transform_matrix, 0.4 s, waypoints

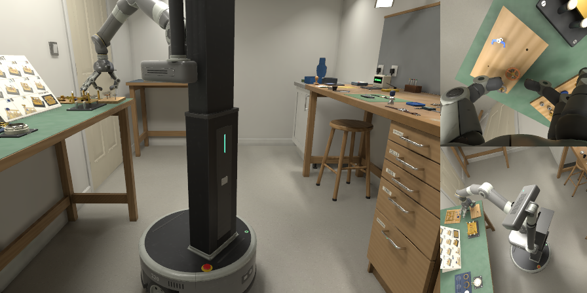R 741 -45 949, 1 1 -100, 33 94 1, 40, tips 0 -33 158, 30 125 157, 0 31 160, -30 125 157. Base. Camera -832 959 1130, 56 -77 -30, -81 -59 0
matrix: -0.943 0.332 0.009 0.741 0.333 0.943 0.007 -0.045 -0.007 0.010 -1.000 0.949; gripper: 0.040; thumb: 0.000 -0.033 0.158; index: 0.030 0.125 0.157; middle: 0.000 0.031 0.160; ring: -0.030 0.125 0.157
base: 0.000 0.000 0.000

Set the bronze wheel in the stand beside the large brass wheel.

matrix: -0.943 0.333 0.009 0.742 0.333 0.943 0.007 -0.045 -0.006 0.010 -1.000 0.923; gripper: 0.031; thumb: 0.000 -0.028 0.157; index: 0.030 0.120 0.161; middle: 0.000 0.024 0.159; ring: -0.030 0.120 0.161
